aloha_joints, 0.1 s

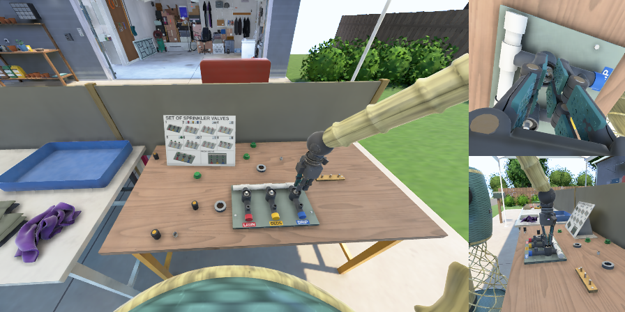R joints 148 32 8 127 -60 -37 131, 575 -304 108, 0 1 -100, -100 -5 0, 12. Torso joints 608. Base. Head 0 41. Camera 134 -1 665, 76 -1 -65, -1 -100 0
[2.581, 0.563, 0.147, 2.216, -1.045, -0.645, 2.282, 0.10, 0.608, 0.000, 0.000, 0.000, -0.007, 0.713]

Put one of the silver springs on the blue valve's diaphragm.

[2.573, 0.551, 0.157, 2.219, -1.054, -0.643, 2.304, 0.08, 0.607, 0.000, 0.000, 0.000, -0.007, 0.713]
